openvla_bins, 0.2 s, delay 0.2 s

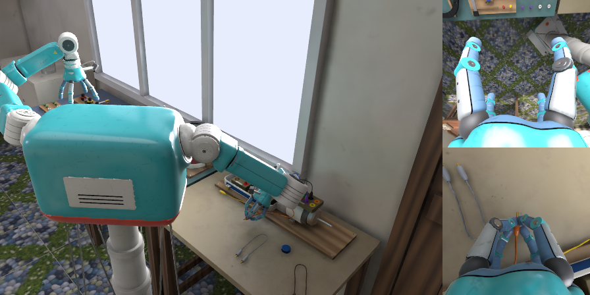R 114 278 1504, -58 80 17, 14 -11 98, 8, tips 0 -5 122, 7 0 122, 0 16 121, -15 0 120. L -566 -200 1465, -2 86 51, 100 4 -4, 126, tips 0 73 123, 73 0 123, 0 -73 123, -73 0 123. Base. Camera 1046, 2 -86 -50

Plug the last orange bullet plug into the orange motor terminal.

154 104 110 176 114 107 0 128 130 126 126 128 127 128 126 127 130 128 127 128 128 128 128 128 128 255 128 128 128 128 128 128 128 128 128 128 128 128 128 128 128
